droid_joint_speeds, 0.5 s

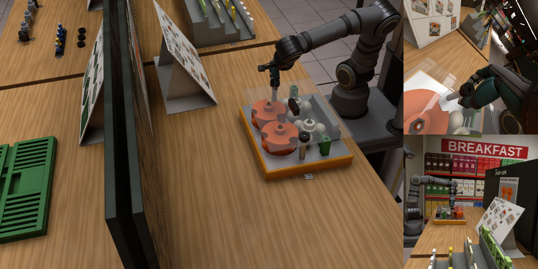R joints 70 -19 82 102 -17 93 109, 369 39 141, 1 0 -100, -15 -99 0, 36, tips 13 15 104, 17 64 105, 4 65 106. Torso joints 393. Base. Camera 757 1114 949, -9 -74 -67, -98 19 -8

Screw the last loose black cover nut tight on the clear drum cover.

[-1.24, -0.44, -1.39, 0.67, 0.27, -1.10, -1.90, 0.51, 0.000, 0.000, 0.000, 0.000, 0.000, 0.000, 0.000, 0.000, 0.000, 0.001, 0.000, 0.000, 0.000]
